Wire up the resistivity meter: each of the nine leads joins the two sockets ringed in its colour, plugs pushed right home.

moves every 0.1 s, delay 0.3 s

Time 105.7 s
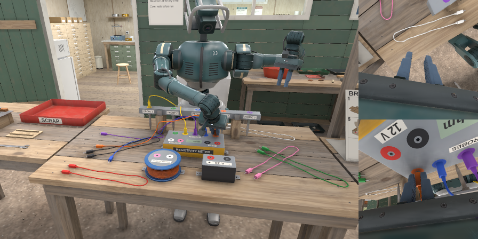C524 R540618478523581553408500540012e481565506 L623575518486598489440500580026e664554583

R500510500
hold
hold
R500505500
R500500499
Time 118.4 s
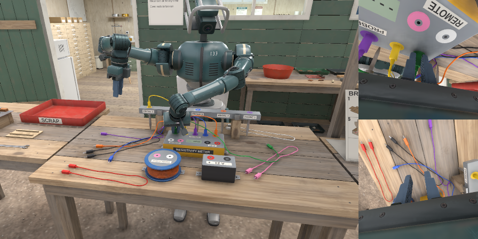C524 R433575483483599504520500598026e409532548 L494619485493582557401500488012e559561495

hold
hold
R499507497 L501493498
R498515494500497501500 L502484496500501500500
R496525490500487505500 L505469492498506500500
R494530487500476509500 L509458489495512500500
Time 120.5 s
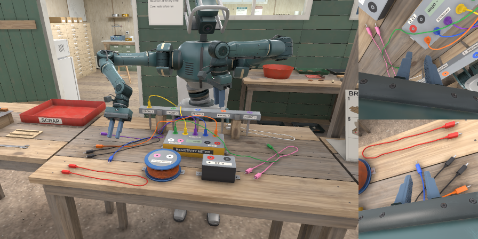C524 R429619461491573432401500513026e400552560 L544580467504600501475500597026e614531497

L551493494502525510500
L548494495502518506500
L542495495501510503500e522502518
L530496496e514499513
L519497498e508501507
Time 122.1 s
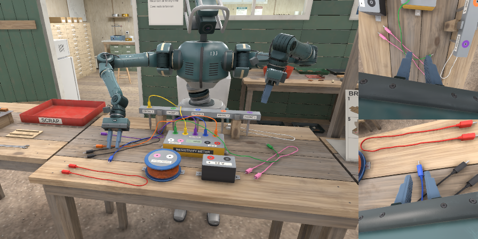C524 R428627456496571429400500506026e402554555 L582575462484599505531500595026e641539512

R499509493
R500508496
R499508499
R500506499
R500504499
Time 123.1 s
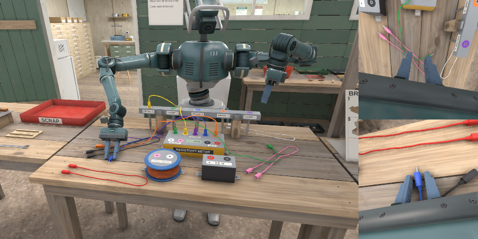C524 R427634450496571429400500506026e405558549 L582575462484599505531500595026e641539512

hold
hold
hold
R501493501e499493501
R504483502e498489503
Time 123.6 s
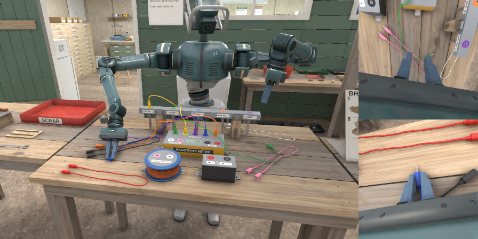C524 R427634450495571430400500506012e405558549 L582575462484599505531500595026e641539512

R514469506499497500500e495485510 Le500500500
R526460513500494500500e494481515
R537459520500490500500e493483518 L500500500
R546462524500486500500e495484516
R551465526500482500500
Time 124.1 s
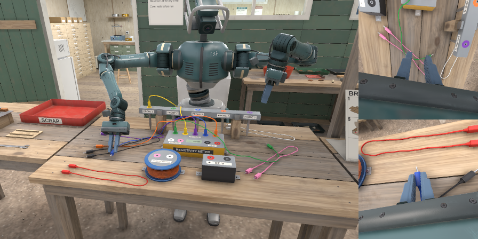C524 R433623453499571429400500502012e403551553 L582575462484599505531500595026e641539512

R552469527501480500500
R553471527502479500500
R553474529504478500500
R551478529511478504500e509475486
R548482530519478509500e518465472
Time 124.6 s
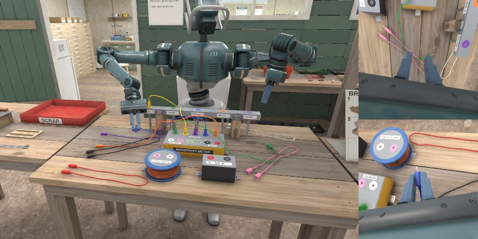C524 R459605467520572433405499470012e401544560 L582575462484599505531500595026e641539512

R544485530523479514500e527462462
R540487530525480518500e536463456
R537487529525482520500e546464453
R535487529524483522500e555467454
R534488529523484524500
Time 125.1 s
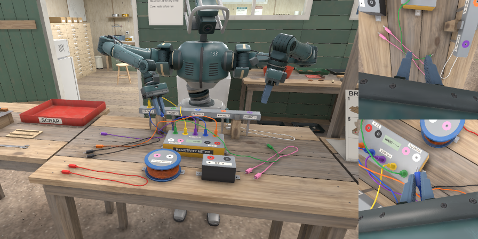C524 R484595484523593471423499436012e412528545 L582575462484599505531500595026e641539512

R534488528521484526500
R534489528520485527500
R535490528518486528500
R538493528516487528500
R540497527514488526500
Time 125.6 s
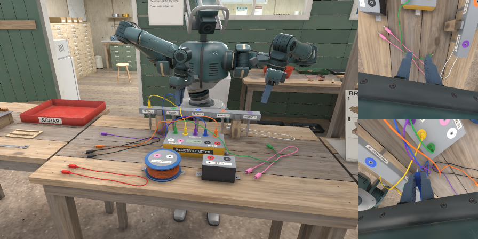C524 R502589499480597513446500416012e447514522 L582575462484599505531500595026e641539512

R536507524511492522500
R529516520507497516500
R516519512503499508500e534515498
R507516505e515508499
R501509501500500500500
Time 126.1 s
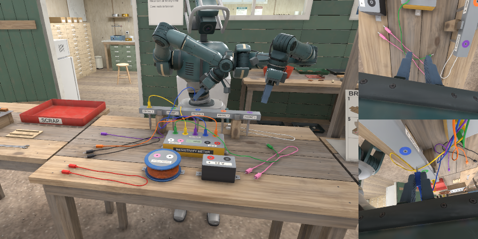C524 R522590513439574527460500408012e488519515 L582575462484599505531500595026e641539512

hold
hold
hold
R500500500
hold
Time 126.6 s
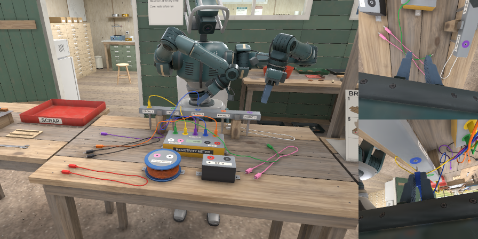C524 R523594514437573527461500408012e492522514 L582575462484599505531500595026e641539512

hold
R500501500
R499503500
R499505500
R499506501
R499506501
R499506500
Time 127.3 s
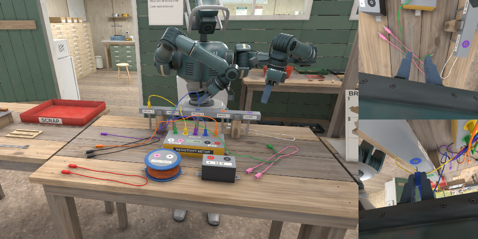C524 R523595514437573527461500408012e492522514 L582575462484599505531500595026e641539512

R500506500
R500506500
R500505500
R500506500
R501506499
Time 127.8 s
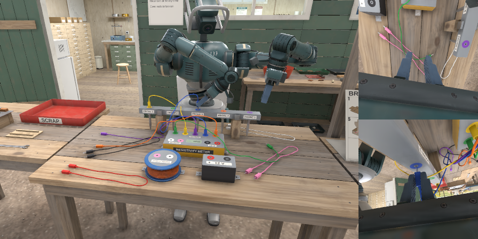C524 R523598514437573527461500408012e492524514 L582575462484599505531500595026e641539512

R501506499
R501507499
R501508499
R500510499
R500510499
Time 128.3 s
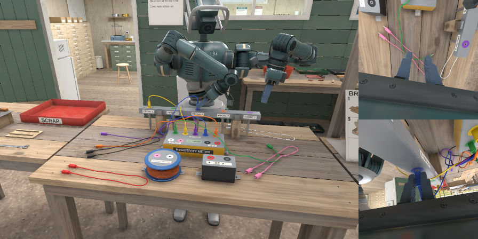C524 R523601514436572527461500408012e493526513 L582575462484599505531500595026e641539512

R500510500
hold
hold
R500505499
R500500499
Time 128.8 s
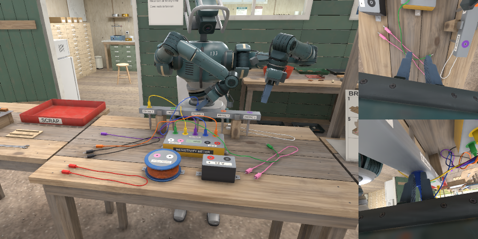C524 R523602514435571527461500408012e494527513 L582575462484599505531500595026e641539512

R500499500
hold
R500499500500500499500
hold
R500499499500500499514
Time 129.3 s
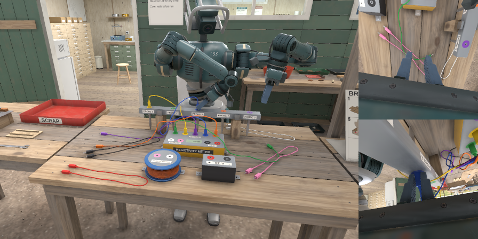C524 R523602514437573527461500408012e492526513 L582575462484599505531500595026e641539512

hold
hold
hold
hold
hold
R502493499 L507500499
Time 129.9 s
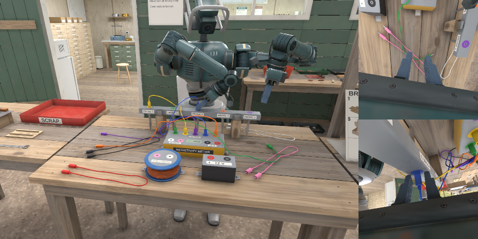C524 R523601514437573527461500408026e492526513 L582575462484599505531500595026e641539512

R504484498500501500500 L515500498
R504470495499505498500 L527500496
R500460491497510495500 L533501495
R486465487494518491500e462474507 L528501496
R472478485492524488500e444476508 L517500497
R463491484490527487500 L507499498
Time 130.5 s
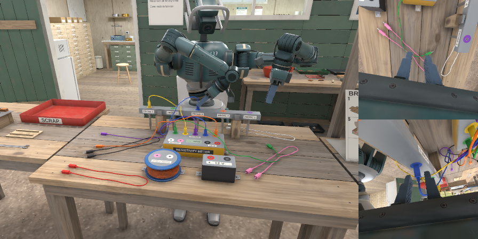C524 R524592512440575529456500410026e488520515 L590575460484599506531500595026e645541515

R462502485488528487500
R464508486486529489500
R466510486485530490500
R467511485483531492500
R467511485482531494500e457493530
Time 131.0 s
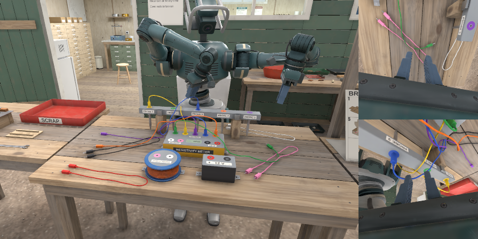C524 R508585504475591533420500439026e455511521 L596575459484599506531500595026e646541517

R467511485482530496500e464493530
R466511485481530499500e463503527
R466512485481531501500e463514521
R465513485481531503500e466520517 L500501500
R464512485481531505500e472522513
